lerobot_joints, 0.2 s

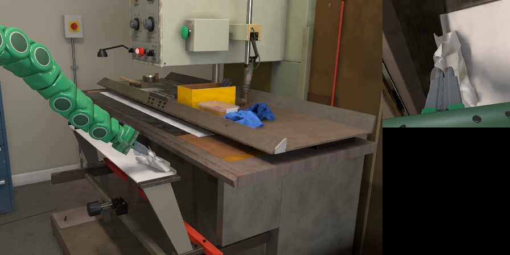R joints -11 18 -15 21 68 -6 -122, 875 281 840, 81 2 -59, -59 -1 -81, 2. Camera 306 -976 1295, 51 82 -25, 85 -52 1
{"j1.pos": -11.3, "j2.pos": 18.4, "j3.pos": -14.6, "j4.pos": 21.1, "j5.pos": 67.7, "j6.pos": -5.8, "j7.pos": -121.8, "grip.pos": 2}

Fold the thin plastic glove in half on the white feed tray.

{"j1.pos": -12.0, "j2.pos": 19.2, "j3.pos": -12.8, "j4.pos": 20.4, "j5.pos": 68.0, "j6.pos": -6.0, "j7.pos": -125.5, "grip.pos": 5}
